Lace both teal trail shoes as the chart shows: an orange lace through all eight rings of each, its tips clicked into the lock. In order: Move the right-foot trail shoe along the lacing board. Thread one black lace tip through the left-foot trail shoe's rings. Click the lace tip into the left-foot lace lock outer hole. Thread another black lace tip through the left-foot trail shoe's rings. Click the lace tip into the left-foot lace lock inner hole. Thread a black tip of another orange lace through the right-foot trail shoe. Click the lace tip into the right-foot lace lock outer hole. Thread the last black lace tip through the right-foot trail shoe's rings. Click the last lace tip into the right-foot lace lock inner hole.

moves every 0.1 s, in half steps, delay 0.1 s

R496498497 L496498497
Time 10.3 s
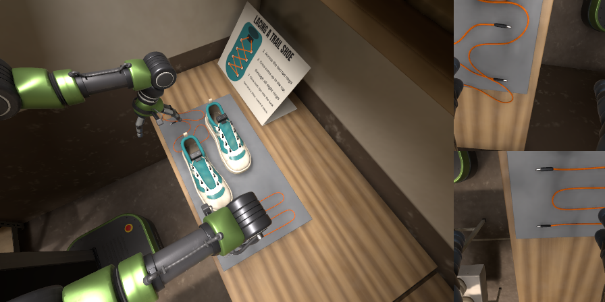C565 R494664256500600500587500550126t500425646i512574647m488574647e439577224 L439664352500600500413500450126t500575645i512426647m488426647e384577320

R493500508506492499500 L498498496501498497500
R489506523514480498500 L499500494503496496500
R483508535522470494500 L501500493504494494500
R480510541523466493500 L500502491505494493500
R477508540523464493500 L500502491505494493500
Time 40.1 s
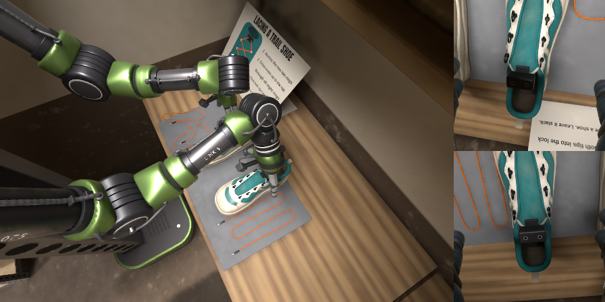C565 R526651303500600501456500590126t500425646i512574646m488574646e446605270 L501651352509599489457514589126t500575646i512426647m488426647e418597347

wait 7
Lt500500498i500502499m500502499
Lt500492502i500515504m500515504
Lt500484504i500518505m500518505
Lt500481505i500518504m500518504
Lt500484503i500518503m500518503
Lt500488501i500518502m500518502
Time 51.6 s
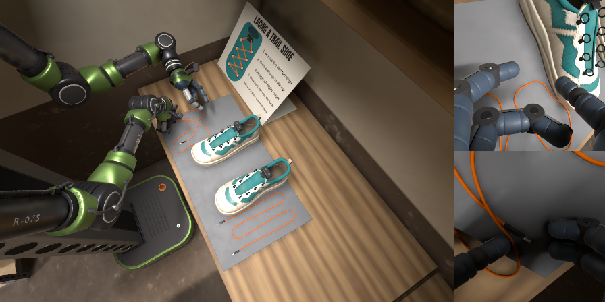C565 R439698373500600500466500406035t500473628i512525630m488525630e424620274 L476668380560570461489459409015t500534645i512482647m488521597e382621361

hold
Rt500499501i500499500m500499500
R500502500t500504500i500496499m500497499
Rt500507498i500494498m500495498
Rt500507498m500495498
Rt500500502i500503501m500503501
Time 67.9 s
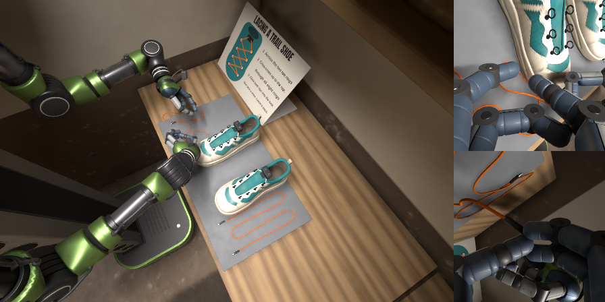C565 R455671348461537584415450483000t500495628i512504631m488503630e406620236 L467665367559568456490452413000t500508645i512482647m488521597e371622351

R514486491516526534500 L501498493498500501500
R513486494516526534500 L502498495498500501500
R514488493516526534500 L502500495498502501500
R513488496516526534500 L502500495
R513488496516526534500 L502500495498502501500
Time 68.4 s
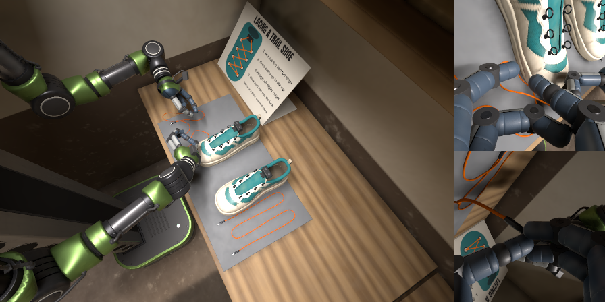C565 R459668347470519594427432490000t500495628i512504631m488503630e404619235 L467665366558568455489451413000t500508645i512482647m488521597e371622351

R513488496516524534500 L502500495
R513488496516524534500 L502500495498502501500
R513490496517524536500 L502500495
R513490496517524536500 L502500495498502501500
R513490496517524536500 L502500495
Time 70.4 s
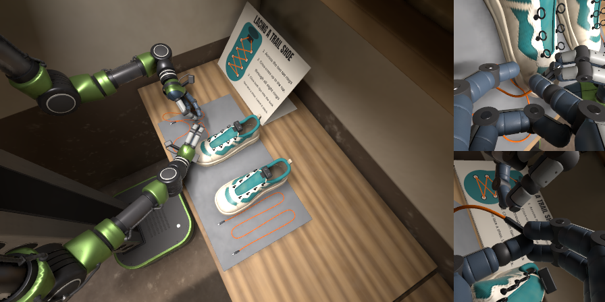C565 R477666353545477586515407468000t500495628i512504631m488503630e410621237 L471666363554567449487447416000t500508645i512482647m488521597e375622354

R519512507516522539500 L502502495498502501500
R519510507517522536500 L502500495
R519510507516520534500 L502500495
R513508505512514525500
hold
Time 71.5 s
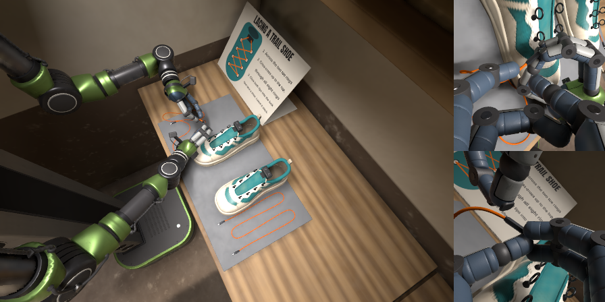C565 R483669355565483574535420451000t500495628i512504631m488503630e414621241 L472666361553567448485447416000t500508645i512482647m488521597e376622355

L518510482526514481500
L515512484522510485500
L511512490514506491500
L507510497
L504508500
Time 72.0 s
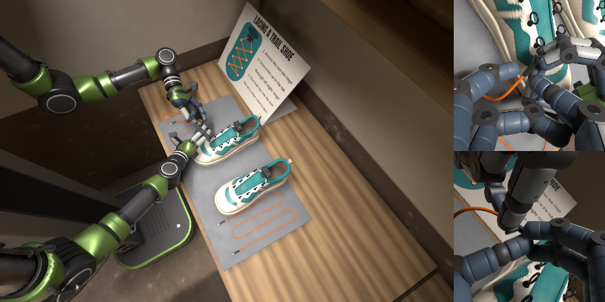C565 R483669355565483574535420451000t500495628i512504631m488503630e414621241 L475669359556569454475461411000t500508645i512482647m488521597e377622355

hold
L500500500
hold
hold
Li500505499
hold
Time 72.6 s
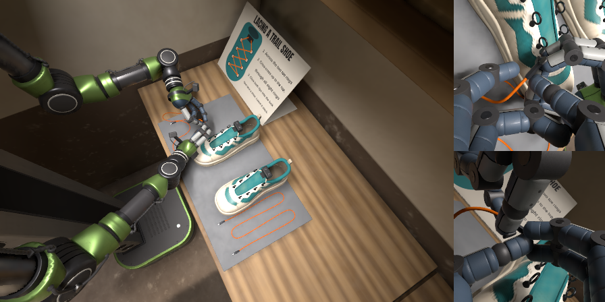C565 R483669355565483574535420451000t500495628i512504631m488503630e414621241 L476670359556569454475461411000t500508645i512483647m488521597e377622355

hold
Li500504499
Li500504499
Li500504499
Li500504500
Li500504500
Li500504499
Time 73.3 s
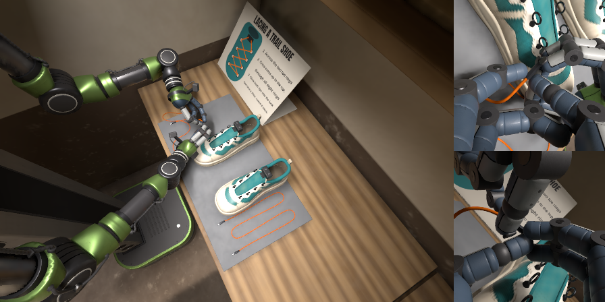C565 R483669355565483574535420451000t500495628i512504631m488503630e414621241 L476670359556569454475461411000t500508645i512490646m488521597e377622355

Li500505499
Li500506498
Lt500499500
Lt500498500i500506497
Lt500497500i500506497
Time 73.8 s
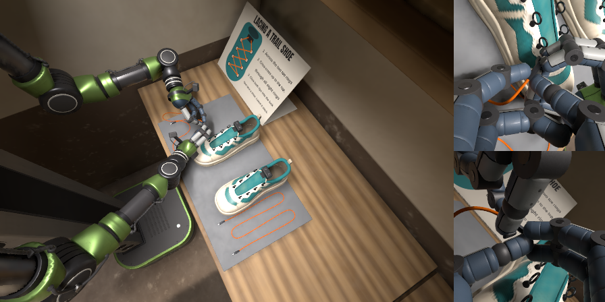C565 R483669355565483574535420451000t500495628i512504631m488503630e414621241 L476670359556569454475461411000t500508645i512493645m488521597e377622355

Rt500498500i500501499m500502500 Li500506497
Rt500493501i500507500m500507501
Rt500489502i500510500m500511501
Ri500510500
Rt500493501m500506500
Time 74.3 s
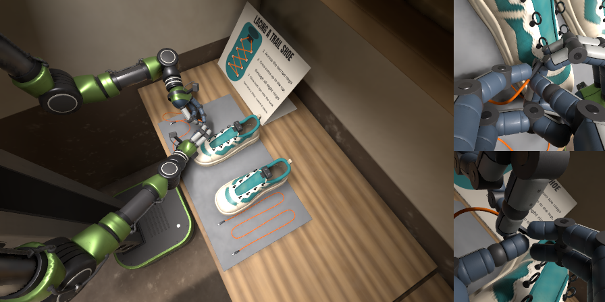C565 R483669355565483574535420451003t500489629i512509630m488509631e414621241 L476670359556569454475461411000t500508646i512494645m488521597e377622355

hold
Rt500499500
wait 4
R498498496
R496498491
R493500486
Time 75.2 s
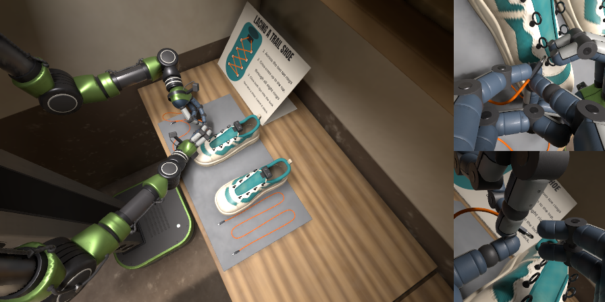C565 R483669354565483574535420451015t500483630i512515630m488515631e414621241 L476670359556569454475461411000t500508646i512494645m488521597e377622355

R492500479
R491500478
R495498476
R498498477
R499498480
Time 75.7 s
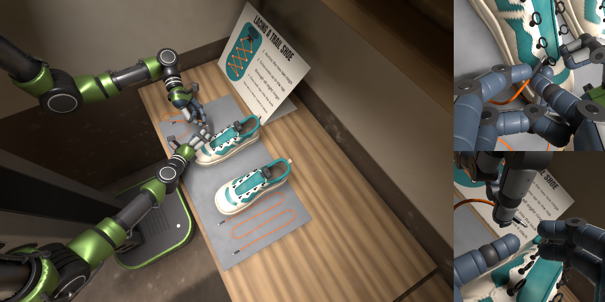C565 R482669350565483574535420451015t500483630i512515630m488515631e412621238 L476670359556569454475461411000t500508646i512494645m488521597e377622355

hold
hold
hold
hold
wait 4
R506498488502492513500 L498502496501502497500
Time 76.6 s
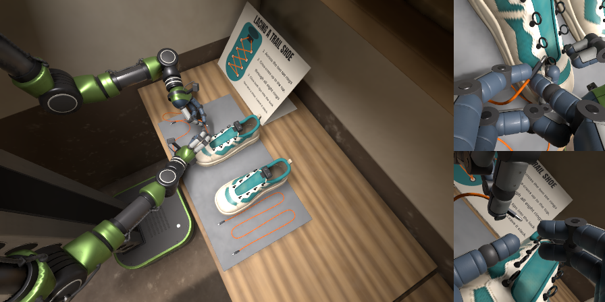C565 R482669349565483574535420451015t500483630i512515630m488515631e411621237 L476670359556569454475461411000t500508646i512494645m488521597e377622355

R511498477504486527500 L498508492503502496500
R516500468499482538500 L499510489505504496500
R517502465491482542500 L499512489505504496500
R516502468482484540500 L499512489505504496500
R517502470476486538500 L500512491505504497500
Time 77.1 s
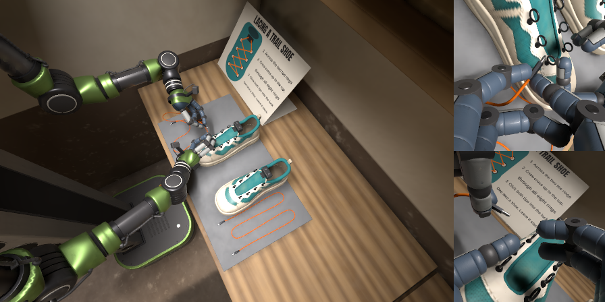C565 R485670343558501581559431458015t500483630i512515630m488515631e405620238 L476672357557568454472464411000t500508646i512494645m488521597e377622355

R514502473470490534500 L500512491505504497500
R511502477466490532500 L500510491505506497500
R507500483462492527500 L499510489505506496500
R506500486460494524500 L497512490505504496500
R506500488458496518500 L497512490505504496500
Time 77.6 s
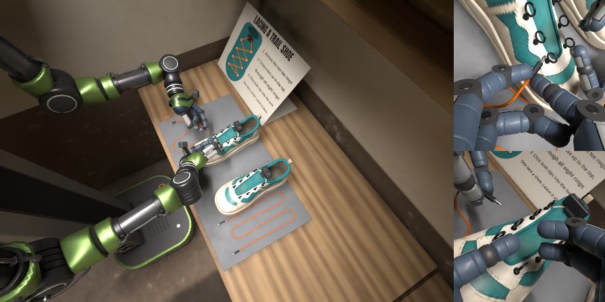C565 R487671339549533581576438480015t500483630i512515630m488515631e405620241 L476674356557569455468468411000t500508646i512494645m488521597e377622354

R506502488455496517500 L497512490505504496500
R504502494453498514500 L499510489505504496500
R501502497452498512500 L500512491505504496500
R497504504453498509500 L500512491505504497500
R493504508454498506500 L500512491507504497500
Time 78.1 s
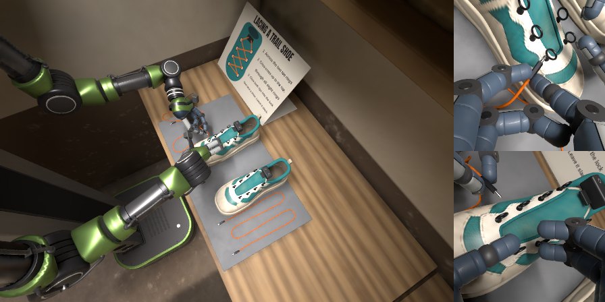C565 R487672337543560567582443499015t500483630i512515630m488515631e411622244 L476677354558568455464472411000t500508646i512494645m488521597e377622354

R492506511454500506500 L499510489507504497500
R493506512455502504500 L499510489505504496500
R494504510468502502500
R495502504 L498504496
hold
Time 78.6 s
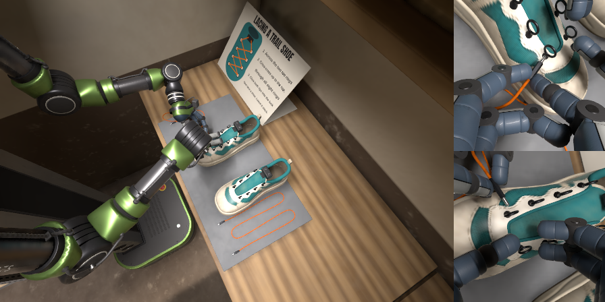C565 R486674339541579546584447516015t500483630i512515630m488515631e420622251 L476679352558569456461475411000t500508646i512494645m488521597e377622354

hold
hold
L502498495503502501500
R498500501501500502500 L504498489
L506498486
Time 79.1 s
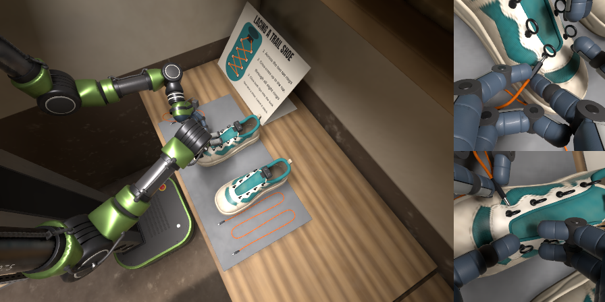C565 R486674339541579545584448516015t500483630i512515630m488515631e421622252 L476679352558569456461476411000t500508646i512494645m488521597e377622354

R497500499499502503500 L506496486500502500500
L508496485
L508496485
L507498483496496495500
R497500499 L506498486493492490500
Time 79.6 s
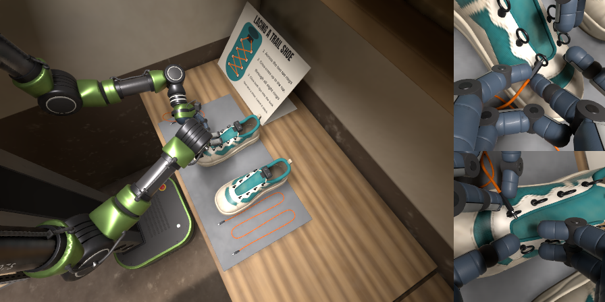C565 R486675339540580544585449516015t500483630i512515630m488515631e421622252 L478679349557569456460476411000t500508646i512494645m488521597e378622354

L502500486489486486500
R497500499499502503500 L501500488485484483500
R497498499 L500502491488486488500
R497498499 L500500496494492492500
R497498499500500500500 Lt500500498i500504499
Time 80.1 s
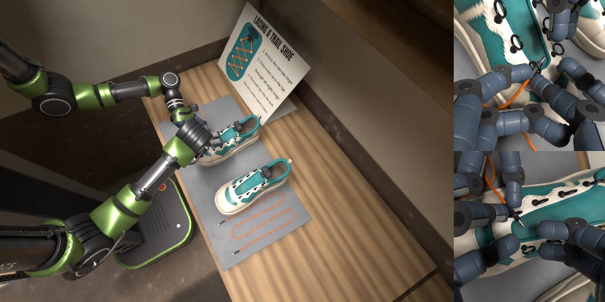C565 R486675339539581544585450515015t500483630i512515630m488515631e421622253 L479679347567560456466472410000t500508646i512494645m488521597e374622352

R499500498 Lt500501499i500505499
Lt500501499
Lt500499498i500505498
Lt500496498i500505497
Lt500493498
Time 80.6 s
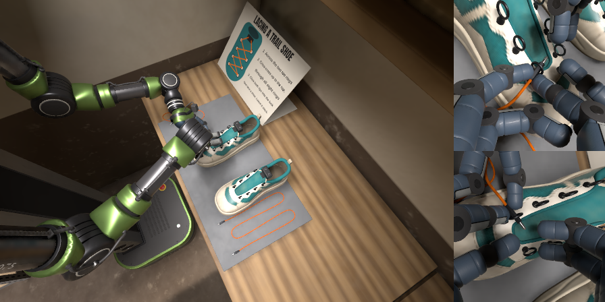C565 R486675339539581544585450515015t500483630i512515630m488515631e421622253 L480679346568559456466472410000t500510645i512495645m488521597e374622352

hold
R497500499504502498500
R495508503512512492500
R491514504519520489500 Lt500498500i500502499
R492516506519520489500 Lt500497500i500504499
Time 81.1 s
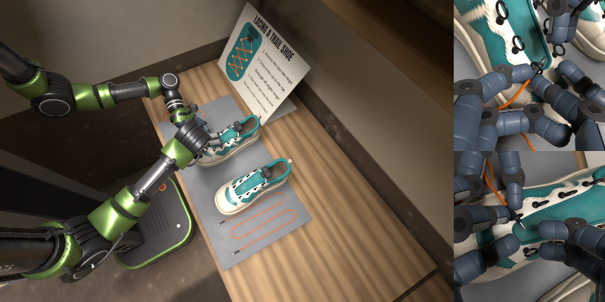C565 R485676339544577546584447508015t500483630i512515630m488515631e419622250 L480679346568559456466472410000t500509645i512494645m488521597e374622352

R496514506514512493500 Li500505498
R502512508 Lt500496499
R503510507504502498500 Lt500495498i500506497
Lt500495497
R501502502
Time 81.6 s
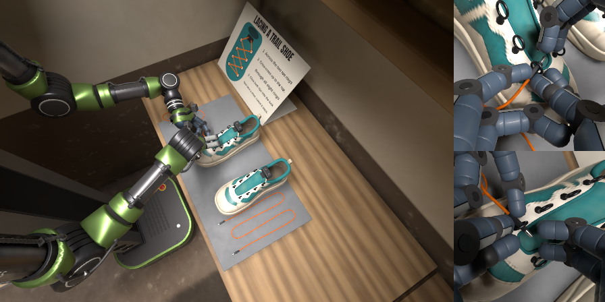C565 R486678341549573548583444500015t500483630i512515630m488515631e417622248 L480679346568559456466472410000t500508646i512494645m488521597e374622352

Lt500500499i500504498
Rt500501500 Li500506498
hold
Rt500505500i500495500m500495500 Li500506497
Rt500505500 Lt500499500i500506497
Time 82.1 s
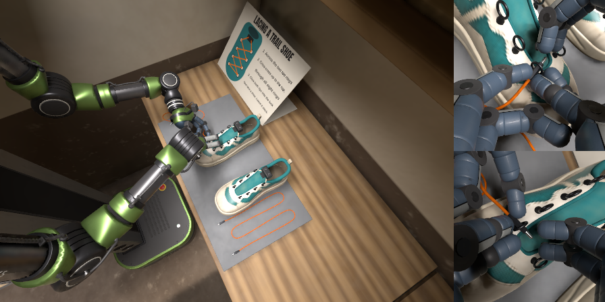C565 R486678341550573548583444500014t500484630i512515630m488515631e418622248 L480679347568559456466472410000t500509645i512494645m488521597e374622352

Rt500505500m500495500 Li500506497
Rt500505500i500495500m500495500
Rt500505500i500495500m500495500
Rt500505500i500495500m500495500
Rt500501500i500499500m500499500
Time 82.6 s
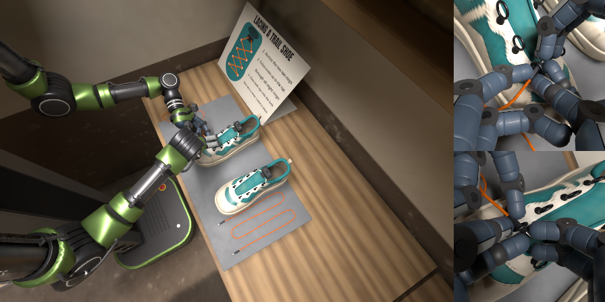C565 R486678341550573548583444500000t500493630i512507630m488506631e418622248 L480679347568559456466472410000t500509645i512495645m488521597e374622352

Rt500503498i500498499m500498499
Rt500505497i500496498m500496498
Ri500497498
Rt500502499i500498499m500498499 Li500502499
Rt500502499i500497499m500498499 Lt500499499i500503499
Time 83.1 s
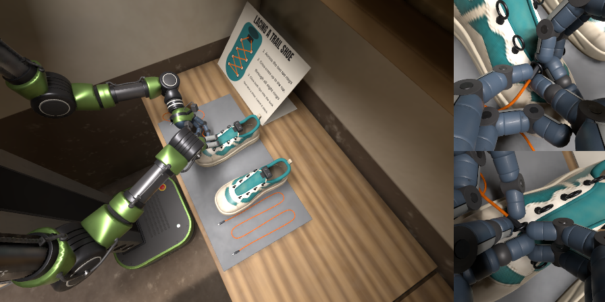C565 R486678341550573548583444500000t500496628i512506630m488504630e418622248 L480679347568559456466472410000t500509645i512495645m488521597e374622352

Lt500503500i500497500
Lt500504501
Rt500503499i500497498 Lt500505501i500497500
Rm500497499 Lt500502501i500497500
Lt500501500i500496500
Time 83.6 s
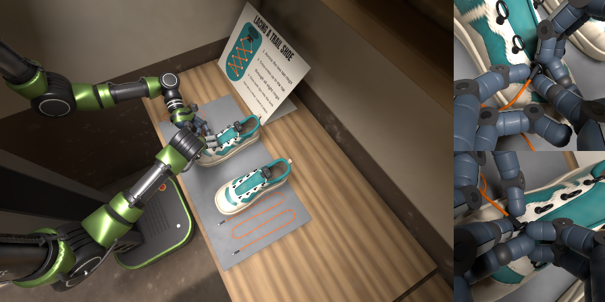C565 R486678341550573548583444500000t500496628i512506631m488504630e418622248 L480679347568559456466472410000t500511645i512492645m488521597e374622352

Rt500502499m500498499 Lt500499500i500495501
Li500494501
Rm500498499 Li500494502
hold
Li500497501
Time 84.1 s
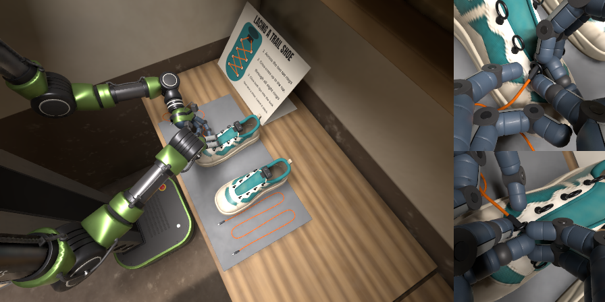C565 R486678341550573548583444500000t500496628i512506631m488504630e418622248 L480679346568559456466472410000t500510645i512483647m488521597e374622352

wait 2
R502496495491500491500
R505492491483500484500
R506488490476500478500
R508488489474500477500 Lt500501501
R508488489474500477500
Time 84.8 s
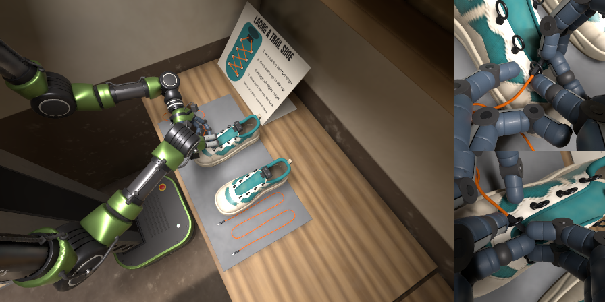C565 R487677340556572541577437506000t500496628i512506631m488504630e418622248 L480679346568559456466472410000t500510645i512482647m488521597e374622352

R507486488476500478500t500503498 Lt500501501
R506484490476502478500i500496498m500497498
R506484490479500479500t500504497i500495497m500496498 Lt500500499
R505486491494500483500t500503498i500496498m500497498 L497496499t500499499
R503490488514498487500 L494492501
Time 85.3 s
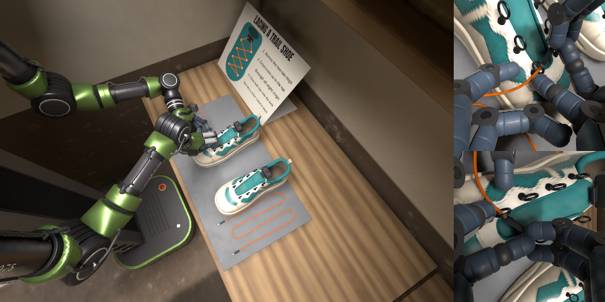C565 R489674337568567529565426518000t500496628i512505630m488504630e420622250 L480679346568559456466472410000t500511646i512482647m488521597e374622352

R501492484531498490500t500502500i500498499m500498499 L490488503
R500494482542500491500 L487482504
R502494481547500491500 L488478503499502503500
R502496481547502491500t500501500m500498500 L491474500496504506500
R503494483546504489500 L499470494492506511500
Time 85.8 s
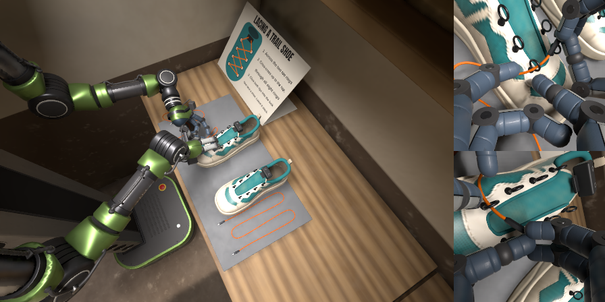C565 R490673335572555544561421499000t500497628i512505631m488504630e413621241 L478676347567560456466472410000t500511645i512482647m488521597e372622351

R501494484545506487500m500498499 L506468488491508513500
R500494482546506485500 L510466484490512516500
R500494482543508484500 L510466484491514518500
R500494482537508484500t500501499 L511468481490514520500
R500496487527508487500t500502499m500497499 L513474481490516525500
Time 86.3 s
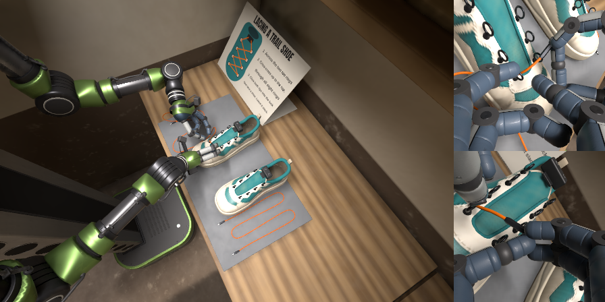C565 R491671331579529554552421468000t500496628i512505631m488504631e404618231 L479669344555564446463461416000t500511645i512482647m488521597e378622354

R500496491516506492500i500497498m500497498 L516486479488516530500
R498498496t500503498 L516500479487516533500
L511504486490512525500
L503502492495506513500
hold
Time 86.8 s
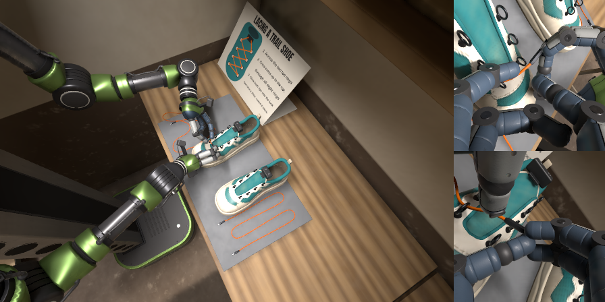C565 R491671331581523554548421461000t500497628i512505631m488504630e403618230 L482668341537568437464448423000t500511645i512482647m488521597e389620358

hold
L497500499
hold
L500500500
hold
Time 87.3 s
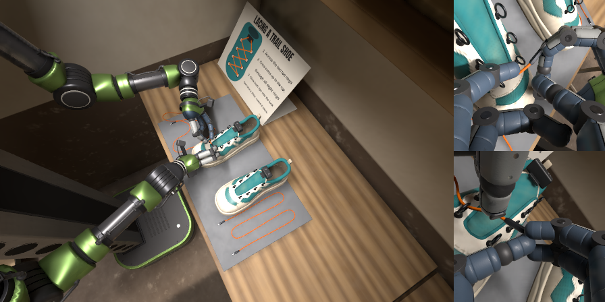C565 R491671330581523554548421461000t500497628i512505631m488504630e403618229 L482668340537568437464448423000t500511645i512482647m488521597e389620358

hold
L502500490499498503500
L506500484498496505500
L511502477496496506500
L512502479496494506500
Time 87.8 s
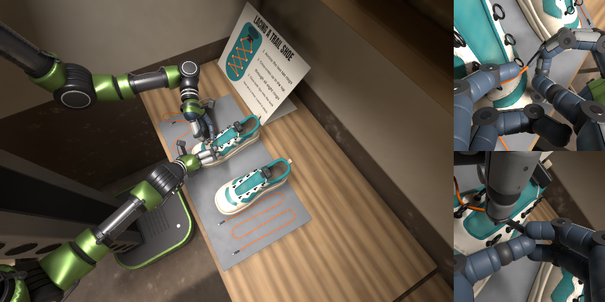C565 R491671331581523554548421461000t500497628i512505631m488504630e403618229 L483668339536569437466447422000t500511645i512482647m488521597e389620358

L509506482498496505500
L506510488
L504510494
L501508497
L502504499
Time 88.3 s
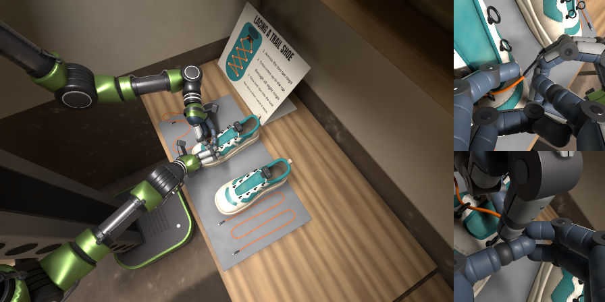C565 R491671330581523554548421461000t500497628i512505631m488504630e403618229 L485670336536569437469445422000t500511645i512482647m488521597e391620358

hold
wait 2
Lt500497500i500503501
Li500504500
Li500505499
Li500506499
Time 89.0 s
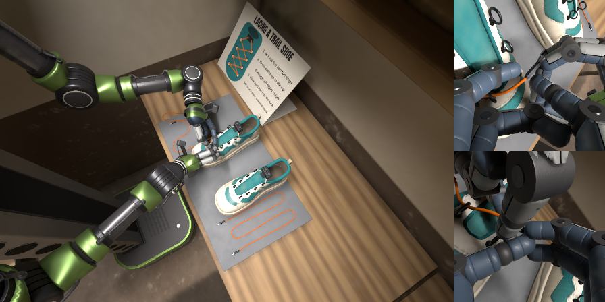C565 R491671331581523554548421461000t500497628i512505631m488504630e403618229 L485670336536569437469445422000t500508645i512484647m488521597e391620358

Li500505499
Li500505499
Li500505499
Li500506498
Rt500505497i500495497m500495497 Lt500500499i500507497
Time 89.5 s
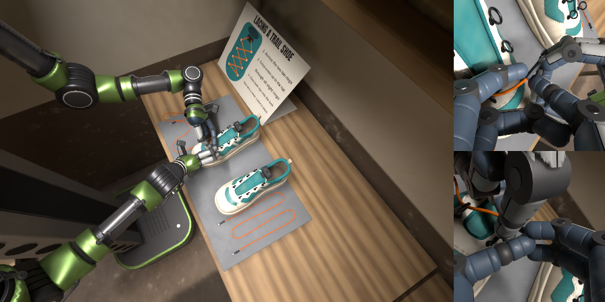C565 R491671330581523554548421461000t500497628i512505631m488504630e403618229 L485670336536569437469445422000t500508645i512491646m488521597e391620358

Rt500503499i500497498m500497499
Rt500502499 Li500506497
Lt500499499i500506498
Lt500498499i500506498
hold
